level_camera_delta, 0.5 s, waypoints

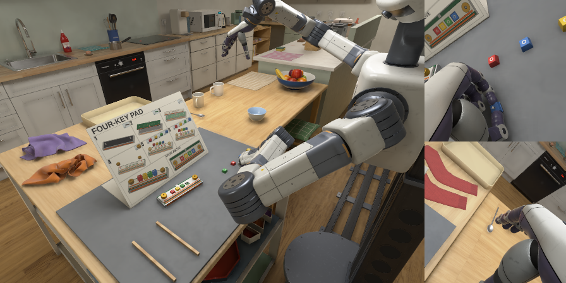R 94 232 1065, 0 100 0, -83 0 56, 96, tips 15 -12 123, 21 106 124, 4 106 125, -13 107 122, -28 104 102. L 133 625 754, 0 100 0, 90 0 -43, 3, tips 18 -33 106, 19 -58 108, 7 -44 69, -10 -40 61, -21 -39 55. Base. Camera 633, -1 53 85, 100 3 0

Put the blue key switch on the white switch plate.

R500500500 L481461494500503500498t500498498i501504498m500500498r500499499l500499499 B500500500
